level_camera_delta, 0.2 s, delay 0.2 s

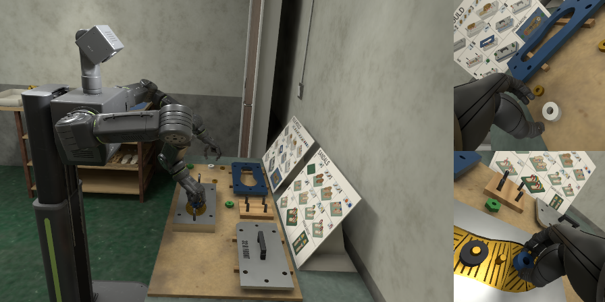R -79 647 1105, 3 100 3, 94 -1 -35, 18, tips 10 23 104, 22 53 105, 4 53 104, -9 36 47, -19 35 43. L -39 651 1580, 0 100 0, -100 0 7, 38, tips 12 -14 104, 20 -65 105, 5 -65 106, -8 -34 55, -18 -33 50. Base. Camera 714, 2 36 93, 100 -6 0

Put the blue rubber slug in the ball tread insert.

R499527500500500500487t508536483i495479491m500483492r500500500l501499500 L500501500500500500500t500500500i500500500m500500500r500500500l500500500 B500500500
